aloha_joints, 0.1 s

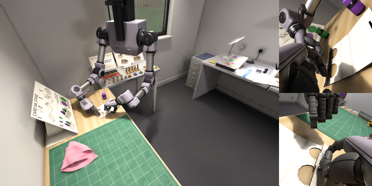R joints 22 2 66 -133 83 112, 502 -55 7, -15 20 -97, 39 91 13, 0, tips 33 78 94, 26 110 121, 5 40 64, -11 38 58, -27 36 55. L joints 7 5 89 -126 75 86, 478 73 37, 34 -19 -92, -7 97 -23, 11, tips 15 -27 109, 22 -65 109, 5 -43 71, -11 -41 63, -27 -39 57. Torso joints 523. Base. Camera 975 604 731, -71 -37 -60, -44 90 -3
[0.123, 0.081, 1.549, -2.193, 1.316, 1.494, 0.12, 0.015, -0.027, 0.109, 0.022, -0.065, 0.109, 0.005, -0.043, 0.071, -0.011, -0.041, 0.063, -0.027, -0.039, 0.057, 0.376, 0.032, 1.157, -2.314, 1.442, 1.948, 0.00, 0.033, 0.078, 0.094, 0.026, 0.110, 0.121, 0.005, 0.040, 0.064, -0.011, 0.038, 0.058, -0.027, 0.036, 0.055, 0.523, 0.000, 0.000, 0.000]

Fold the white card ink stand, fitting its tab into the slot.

[0.170, 0.160, 1.476, -2.048, 1.427, 1.569, 0.11, 0.015, -0.028, 0.109, 0.023, -0.065, 0.109, 0.005, -0.043, 0.073, -0.011, -0.040, 0.066, -0.027, -0.038, 0.059, 0.374, 0.031, 1.156, -2.331, 1.447, 1.948, 0.00, 0.033, 0.078, 0.094, 0.026, 0.103, 0.123, 0.005, 0.040, 0.064, -0.011, 0.038, 0.058, -0.027, 0.036, 0.055, 0.523, 0.000, 0.000, 0.000]
